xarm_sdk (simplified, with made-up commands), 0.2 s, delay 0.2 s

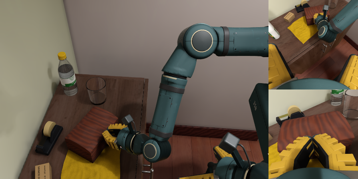R 675 6 884, 84 -43 -32, -46 -89 0, 0. L 423 229 1120, 66 -46 -60, -66 -74 -15, 87. Camera 527 502 1628, 8 -69 -72, -99 -12 0
right.set_servo_cartesian([674.8, 5.5, 884.3, -179.7, -71.3, -27.5])
right.set_gripper_position(0)
left.set_servo_cartesian([423.2, 229.2, 1120.5, -165.5, -51.8, -53.3])
left.set_gripper_position(848)

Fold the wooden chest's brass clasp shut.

right.set_servo_cartesian([666.0, 8.3, 867.7, -180.4, -70.0, -25.1])
right.set_gripper_position(380)
left.set_servo_cartesian([423.6, 229.2, 1120.1, -165.6, -51.8, -53.3])
